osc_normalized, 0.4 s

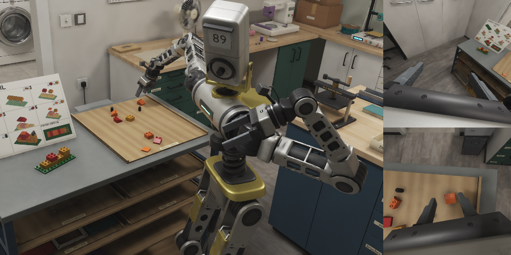R 129 -795 77, 28 -36 -89, -79 -61 0, 53. L 202 344 453, 80 -31 -52, -42 -90 -13, 110. Base. Camera 663 1190 985, -34 -81 -47, -93 35 7

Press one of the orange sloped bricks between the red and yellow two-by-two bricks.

[-0.016, -0.015, -0.025, -0.007, -0.002, -0.020, 0.05, 0.000, 0.000, 0.000, 0.000, 0.000, 0.000, -1.00, 0.000, 0.000, 0.000]
